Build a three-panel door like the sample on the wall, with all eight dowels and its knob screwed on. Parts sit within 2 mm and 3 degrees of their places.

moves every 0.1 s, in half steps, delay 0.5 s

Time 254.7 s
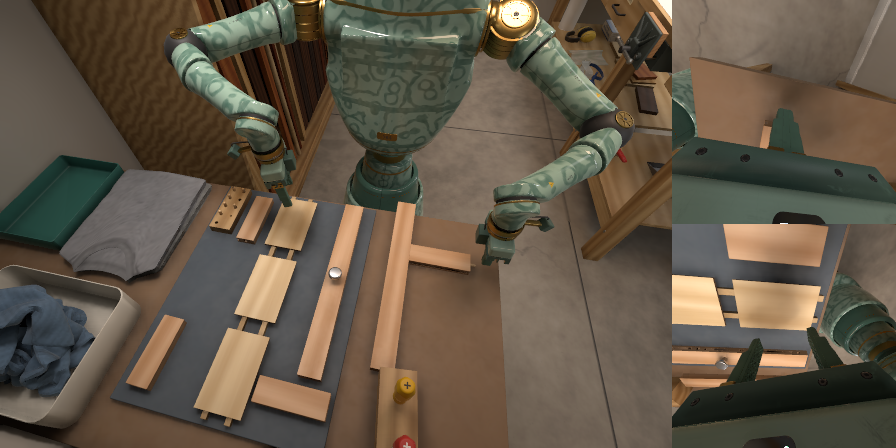C553 R465655390517598503482500598062e413593446 L589680353505600498477499403000e645618397

R461526491525416476500
R469542489524428478500
R476558487519444483500
R486562491512466491500
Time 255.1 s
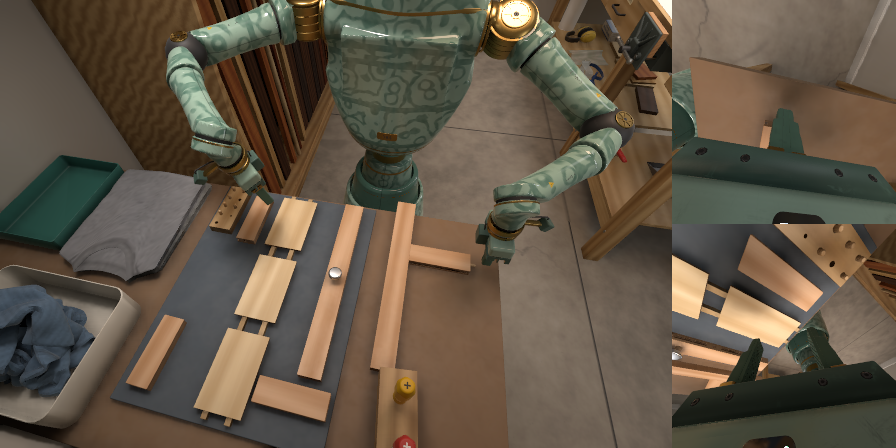C553 R450656391522593528432495573062e414596443 L589680353505600498477499403000e645618397

R493556496
R498534500
R500514502
hold
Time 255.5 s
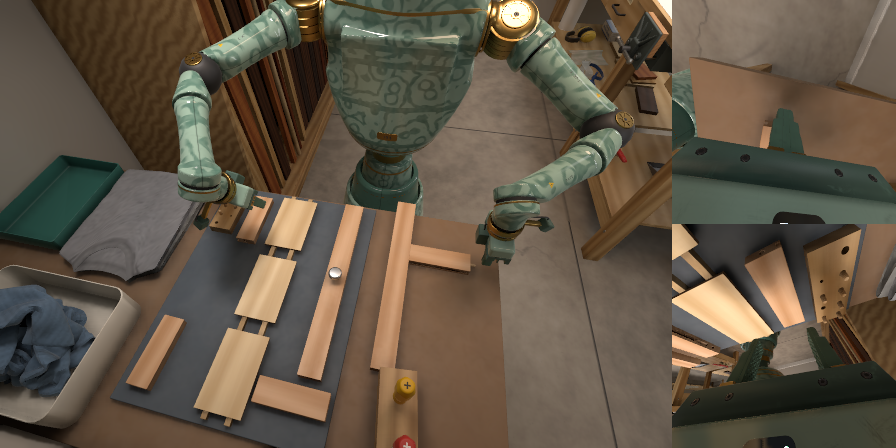C553 R443665388516583553404501529062e426603429 L589680353505600498477499403000e645618397

R500500500
hold
hold
hold
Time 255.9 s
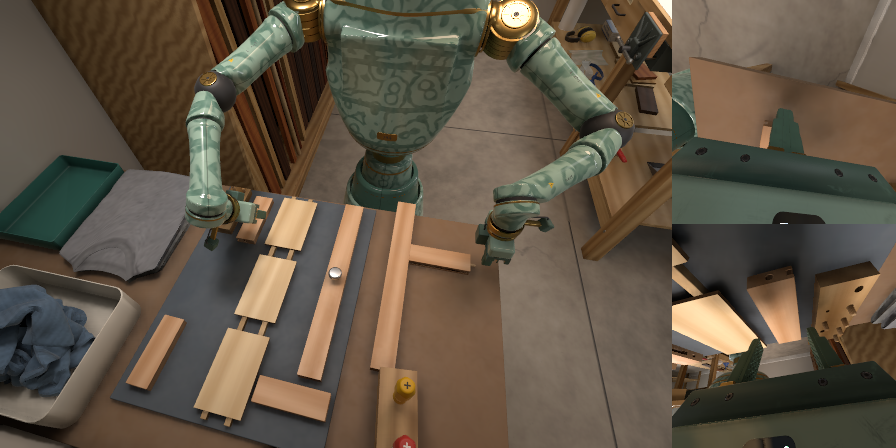C553 R442673388514581556403501523062e430608427 L589680353505600498477499403000e645618397

R499510494499500502497
R497524488
R497534488
R498536492e522516487
R500534498e519514492
R498528500e513514495
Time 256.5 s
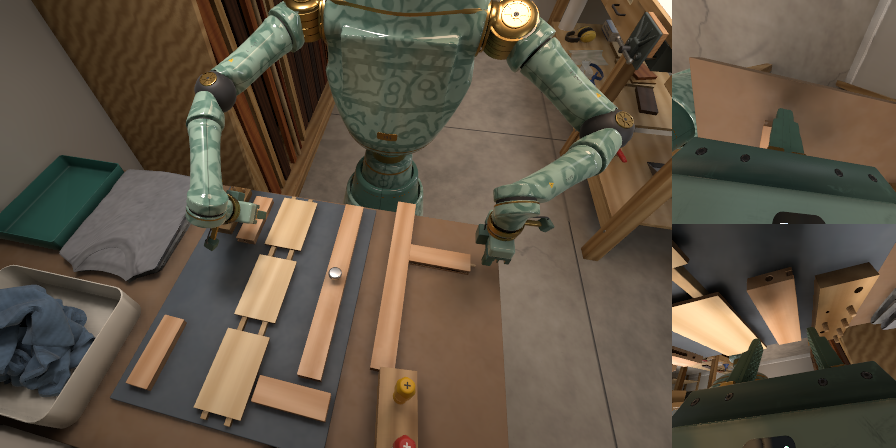C553 R442673387514582556403501523059e431608426 L589680353505600498477499403000e645618397

R500516500
hold
R500500500
R500500502500502500460
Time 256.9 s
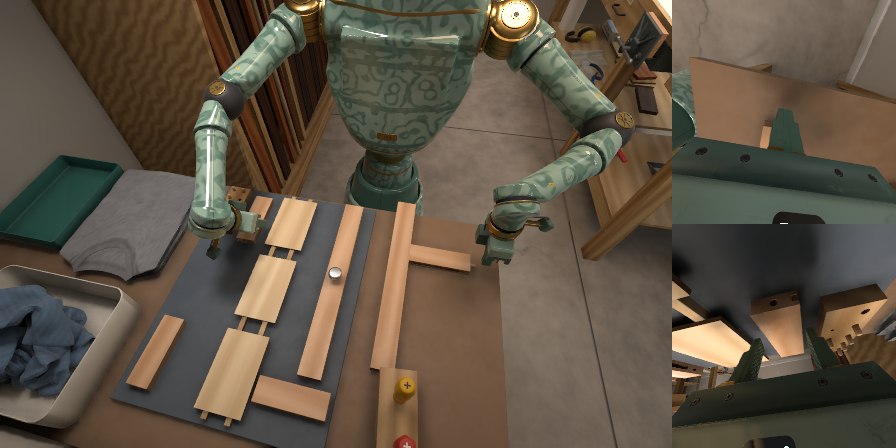C553 R442681385513582556403500523059e436612423 L589680353505600498477499403000e645618397

R500500502500502500460
R500498502500500500460
R500498502500500500490
R500498500500500500490
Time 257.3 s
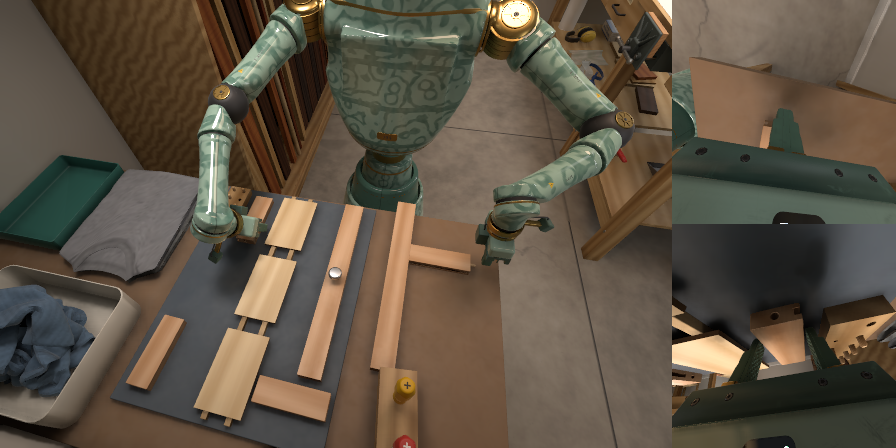C553 R442683385513582556403500523059e437614423 L589680353505600498477499403000e645618397

R500498500500500500490
hold
hold
hold
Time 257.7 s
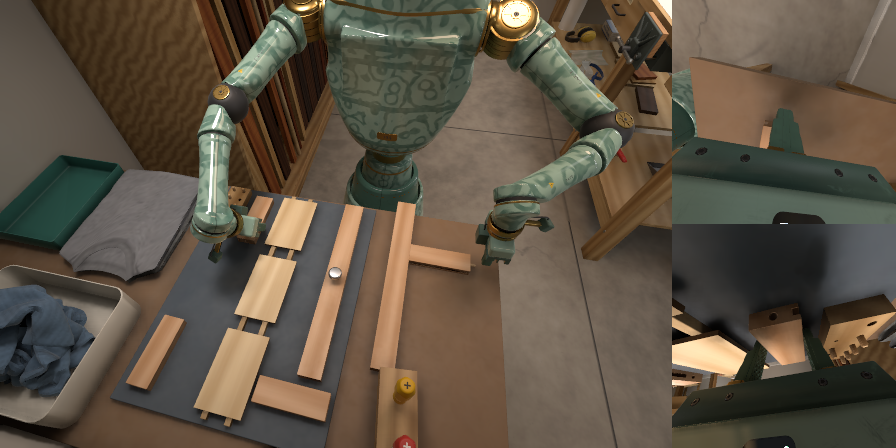C553 R442683385514582556403500524050e437614423 L589680353505600498477499403000e645618397

hold
R500476502
R506452501499498502500
R530438495493496506500
R560438492490494509500
R591452493488492509500
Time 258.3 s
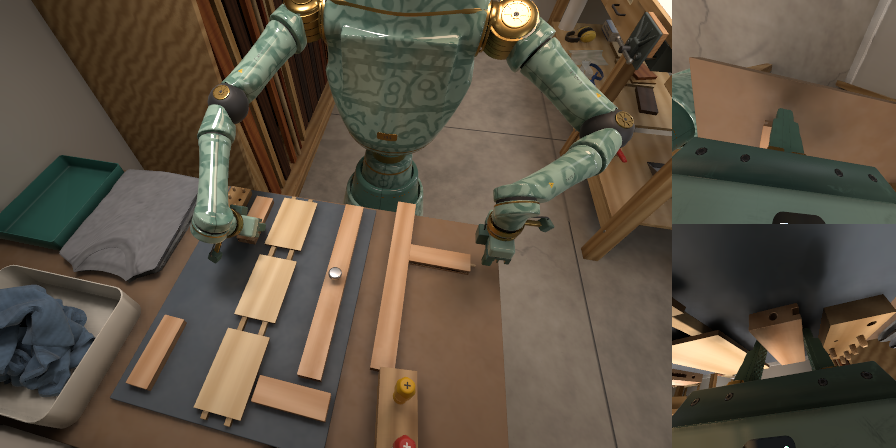C553 R442683385514582556403500524050e437614423 L589680353505600498477499403000e645618397

R611470500489494507500
R620488521
R619498544503502497500 L500496500
R612504564510506491500 L500484502
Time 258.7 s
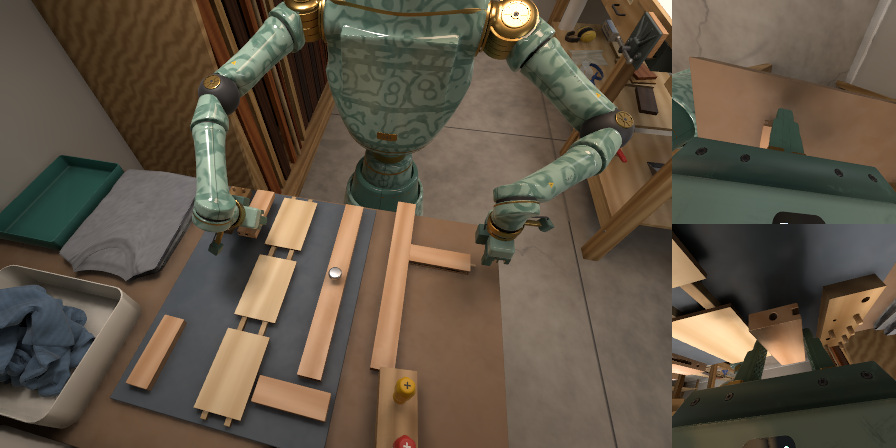C553 R448672384509585552402497521050e431607425 L589680353505600498477499403000e645618397

R603502570516508488500 L500470502
R586496558514508490500 L500464502
R564492536509504494500 L500466500
R535494516505502497500 L500478500
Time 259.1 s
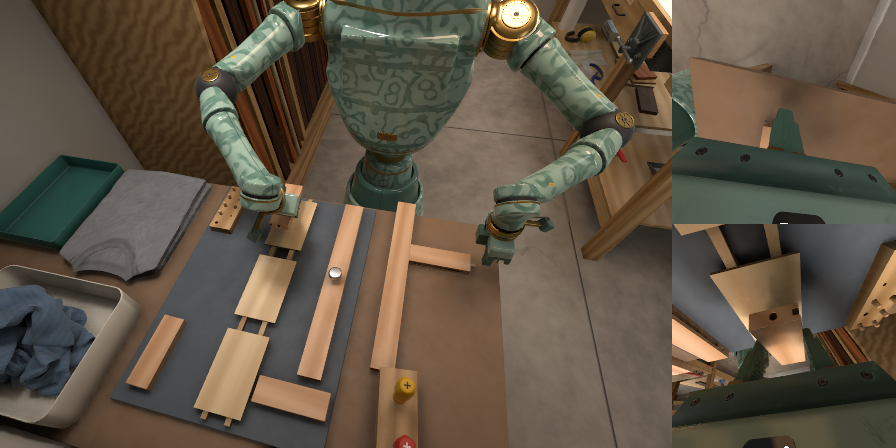C553 R471669388505588548402495519050e433605423 L589680353505600498477499403000e645618397

R514498505
hold
hold
L500500502
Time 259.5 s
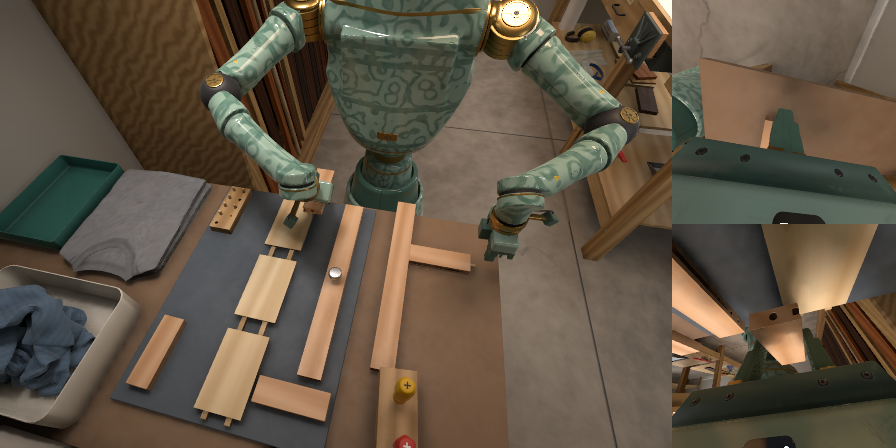C553 R489668400512583555403499523050e435607422 L589674353505600498477499403000e646615396

B503498495
B507494485
B511489474
B515485465
B519481458
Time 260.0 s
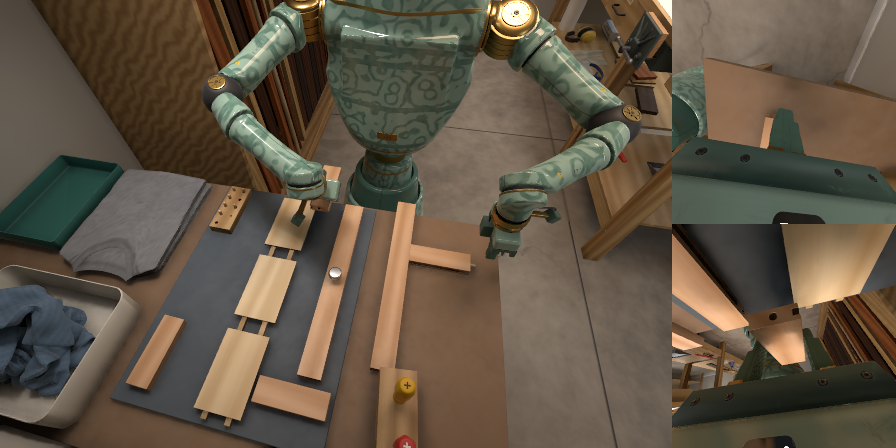C553 R491668400513582556403499523050e436607422 L589673353505600498477499403000e646615396

B521479453
B522478450
B522479450
B521480454
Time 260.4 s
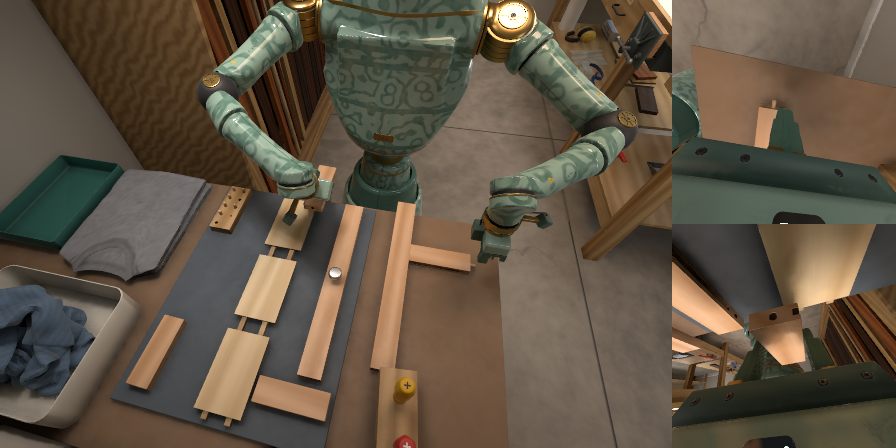C553 R483668401516582555404499528050e427607426 L578673349504600498472499404000e634615386

B518482460
B514486468
B510490477
B506495488
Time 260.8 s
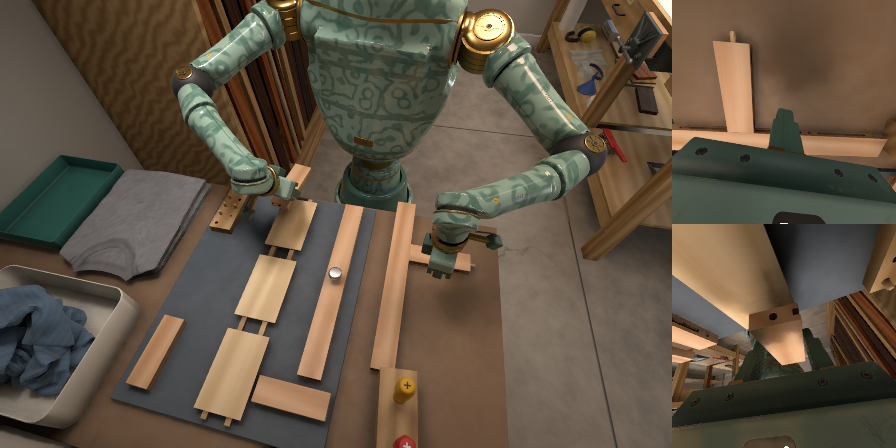C553 R460668404523582552409499541050e409607437 L548673339504600497459499409000e609615368

hold
hold
hold
hold
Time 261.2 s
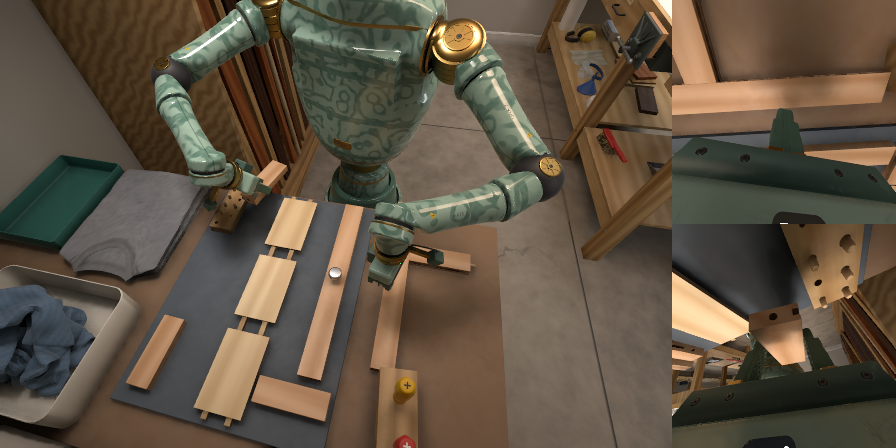C553 R444668408529582549414500551050e397607446 L524673335504600497449500414000e589615358

hold
R501498502
hold
hold
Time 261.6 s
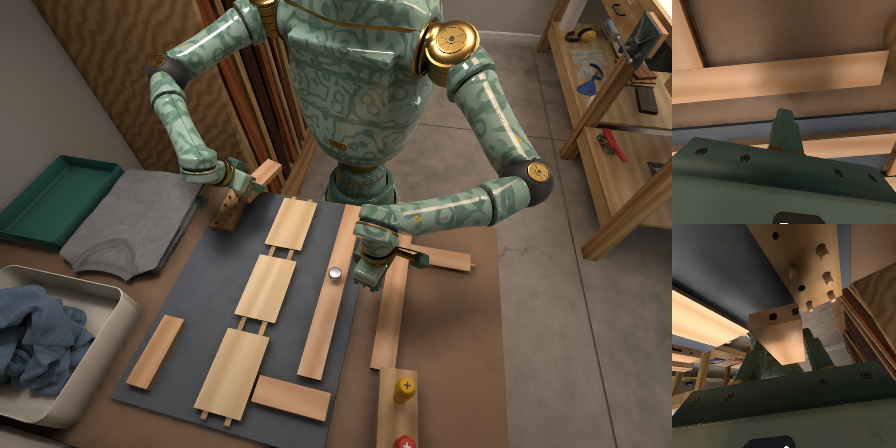C553 R442668409529582549415499552050e396607446 L521673334504600497448499415000e588615357

R495480499498502520500
R490458495494502541500
R485444490487504559500
R481444488481504565500
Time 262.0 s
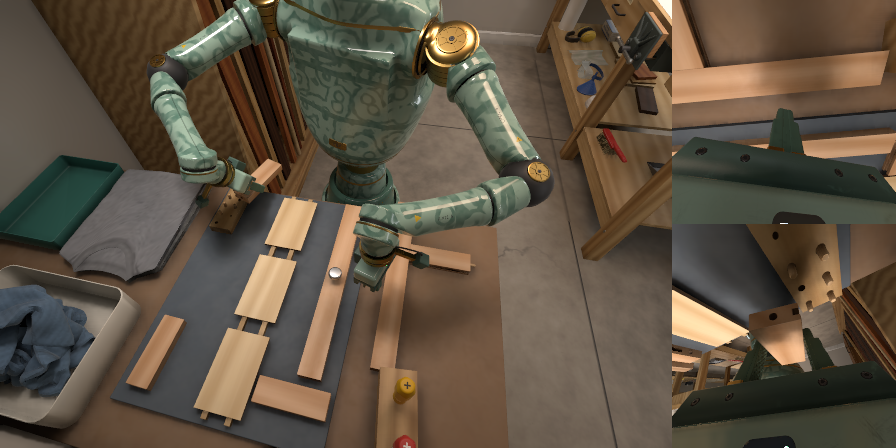C553 R442668409529582549415499552050e396607447 L521673334504600497448499415000e588615357

R475446482475506567500
R471448480469508565500
R468452477464508559500
R463454473457506556500
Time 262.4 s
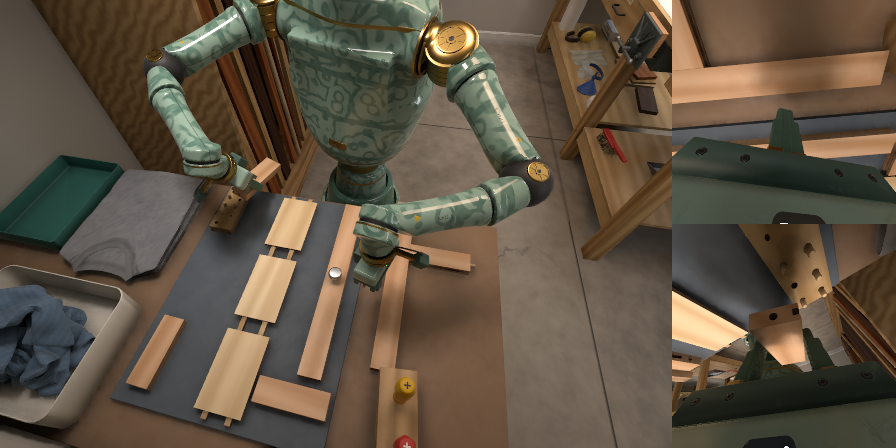C553 R440663408513588546417485553050e397597443 L521673334504600497448499415000e588615357

R457460472451504551500
R452466471446502547500
R448476468440498541500e493484511
R445484468438496533500e484506517
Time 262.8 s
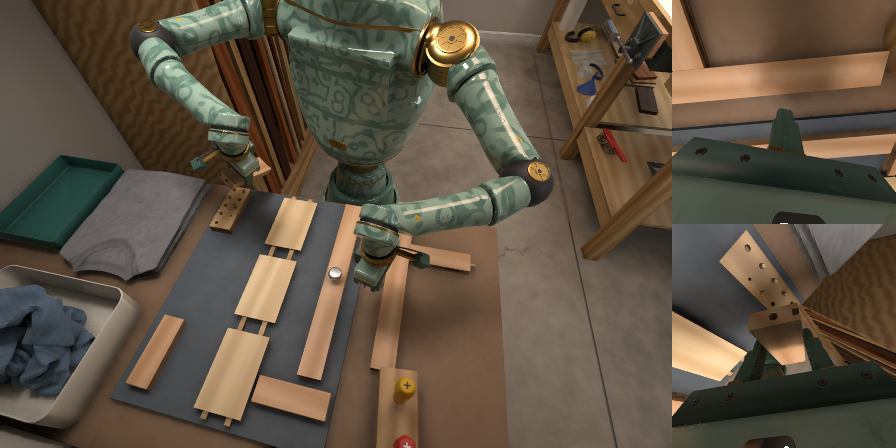C553 R435652404471592528434460564050e402580438 L521673334504600497448499415000e588615357

R449502470439494523500e471522525
R454516474444492515500
R470532485459492509500
R485538490475494506500
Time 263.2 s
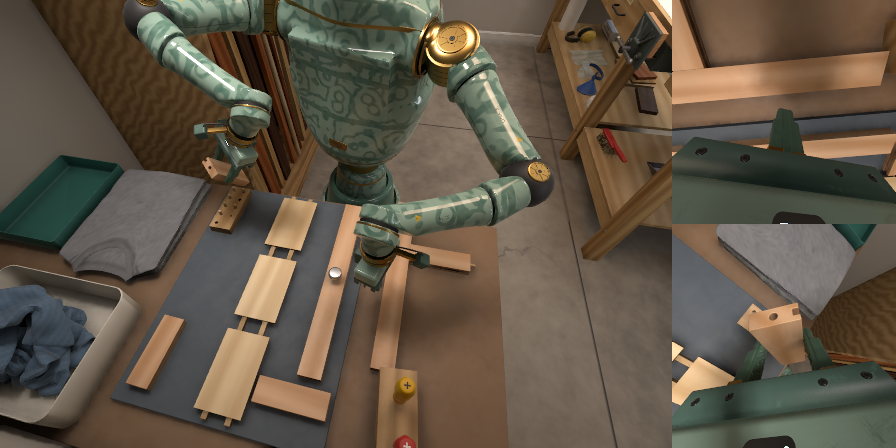C553 R426645398440580496450466580050e403571438 L521673334504600497448499415000e588615357

R495526496489498502500
R500510500
hold
R499500503
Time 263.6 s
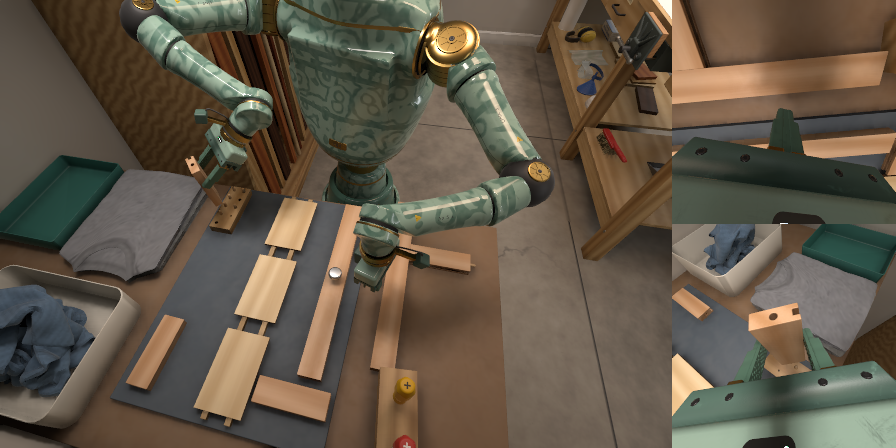C553 R415646392430561463449494586050e398578443 L521673334504600497448499415000e588615358

hold
hold
hold
R512502504498500501500
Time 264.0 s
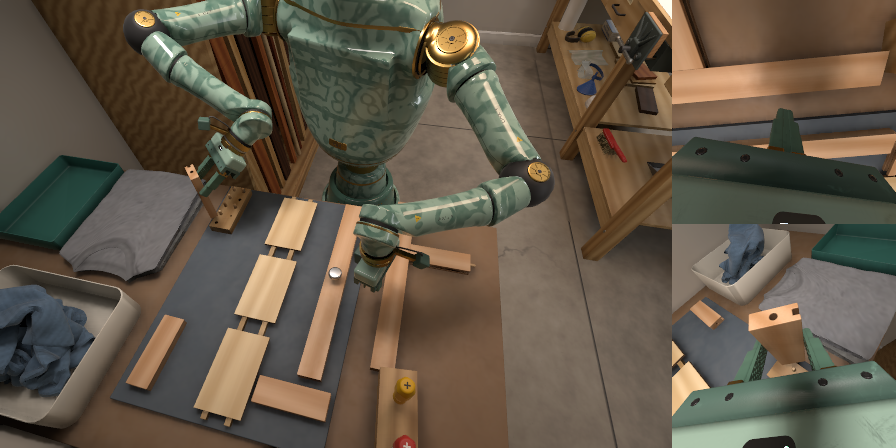C553 R414650391430557457448500585050e397582443 L521673334504600497448499415000e588615358

R522504510
R522506510498500501500
R516506507
R509504504
